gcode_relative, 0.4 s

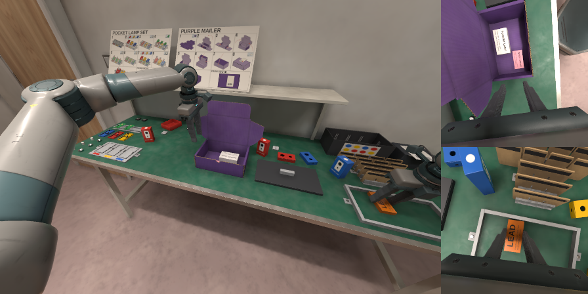R 585 -509 19, 26 -1 -97, -5 -100 0, 43. L 700 237 147, 11 -3 -99, -99 11 -11, 48. Base. Camera 141 16 492, 81 16 -57, 19 -98 0

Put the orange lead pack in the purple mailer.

T1 G91 G1 X0.5 Y0.2 Z0.0 A0.0 B0.0 C0.0 S33.6
T2 G91 G1 X56.3 Y58.2 Z23.3 A-2.4 B-2.5 C-0.8 S48.2
